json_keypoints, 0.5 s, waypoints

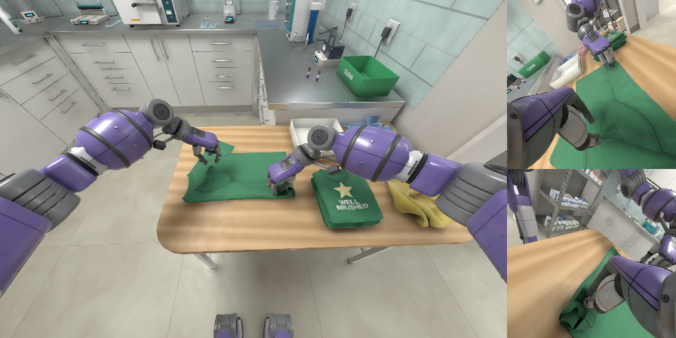R 459 -86 825, 0 2 -100, -25 97 2, 0, tips 15 37 125, 16 56 126, 7 43 75, -10 40 66. L 558 152 862, 0 0 -100, -21 98 0, 12, tips 15 -27 124, 15 -66 126, 6 -43 74, -10 -40 66. Base. Head 0 52. Camera 157 0 1319, 62 0 -78, 0 -100 0
{"right": {"points": [458.8, -88.3, 945.0, 461.5, -95.4, 824.8, 456.5, -76.1, 825.2], "thumb": [15.3, 37.0, 124.5], "index": [16.4, 56.2, 125.8], "middle": [6.6, 43.4, 74.6], "ring": [-9.8, 39.9, 65.7]}, "left": {"points": [557.3, 152.5, 981.8, 554.3, 168.3, 861.8, 561.1, 136.7, 861.9], "thumb": [15.0, -27.4, 124.4], "index": [15.3, -66.0, 125.5], "middle": [6.4, -43.4, 74.3], "ring": [-9.9, -40.1, 66.2]}, "base": [0.0, 0.0, 0.000], "head": [-0.002, 0.902]}

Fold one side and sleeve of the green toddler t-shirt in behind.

{"right": {"points": [460.0, -91.5, 941.2, 463.2, -100.7, 821.0, 457.2, -77.3, 821.5], "thumb": [14.8, 31.8, 124.5], "index": [14.8, 61.1, 125.7], "middle": [6.6, 43.5, 74.3], "ring": [-9.8, 40.7, 66.2]}, "left": {"points": [557.3, 152.5, 981.9, 554.2, 168.6, 861.9, 561.2, 136.4, 861.9], "thumb": [15.0, -26.9, 124.6], "index": [14.6, -66.4, 126.0], "middle": [6.1, -43.5, 73.9], "ring": [-9.9, -40.1, 66.3]}, "base": [0.0, 0.1, 0.000]}
